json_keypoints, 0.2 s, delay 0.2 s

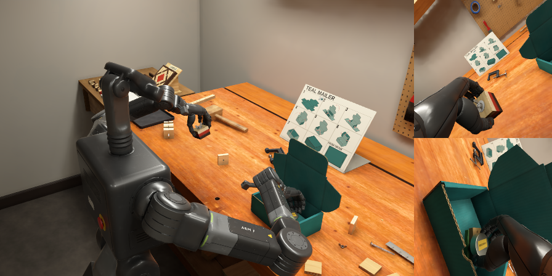R 545 -109 49, 16 -32 -93, 90 43 1, 48, tips 15 14 124, 20 77 125, 4 77 126, -13 72 121, -28 73 109. L 425 301 249, 23 1 -97, -97 0 -23, 45, tips 15 -13 124, 21 -73 125, 4 -73 125, -12 -73 122, -28 -69 110. Base. Camera -292 -878 934, 47 75 -46, 85 -53 0
{"right": {"points": [526.0, -70.1, 161.2, 514.2, -123.5, 49.0, 576.2, -94.3, 49.5], "thumb": [15.2, 13.8, 124.5], "index": [20.4, 77.3, 125.3], "middle": [3.9, 77.3, 125.6], "ring": [-12.6, 72.2, 121.1], "little": [-27.7, 72.9, 109.1]}, "left": {"points": [397.1, 300.3, 365.3, 393.3, 301.2, 241.0, 457.0, 301.0, 256.3], "thumb": [15.2, -12.7, 124.3], "index": [21.3, -73.2, 125.4], "middle": [4.3, -73.0, 125.1], "ring": [-12.5, -73.0, 121.5], "little": [-27.9, -68.9, 109.6]}, "base": [0.0, 0.0, 0.000]}

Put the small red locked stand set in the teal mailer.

{"right": {"points": [524.2, -73.6, 191.3, 507.6, -129.1, 79.3, 577.4, -96.1, 79.3], "thumb": [15.2, 7.9, 124.5], "index": [20.2, 83.8, 125.2], "middle": [3.9, 84.0, 125.6], "ring": [-12.6, 81.5, 121.2], "little": [-27.8, 82.6, 109.1]}, "left": {"points": [435.7, 194.1, 334.4, 431.3, 202.7, 212.1, 480.9, 200.4, 220.5], "thumb": [16.3, -34.6, 120.4], "index": [20.5, -60.6, 122.6], "middle": [3.8, -65.9, 123.2], "ring": [-11.9, -70.5, 120.7], "little": [-27.8, -68.8, 109.6]}, "base": [0.1, 0.0, 0.000]}
